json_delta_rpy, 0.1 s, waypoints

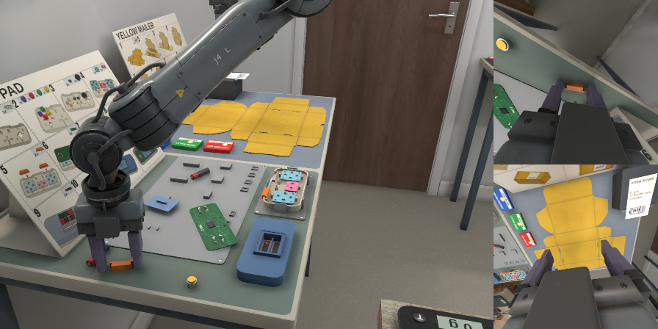R 370 -268 257, 0 0 -100, 0 -100 0, 94. L 341 481 16, 0 0 -100, 93 36 0, 47. Base. Camera 9 964 470, 21 -87 -45, -97 -24 0

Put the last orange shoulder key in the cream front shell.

{"right": {"position": {"x": 0.3, "y": 0.9, "z": -0.2}}, "left": {"position": {"x": -0.1, "y": -0.1, "z": 0.1}, "rotation": {"roll": 0.4, "pitch": 0.0, "yaw": -0.4}, "grip": 0.39}, "base": {"forward": 0.1, "left": 0.1, "turn_left": 0.0}}
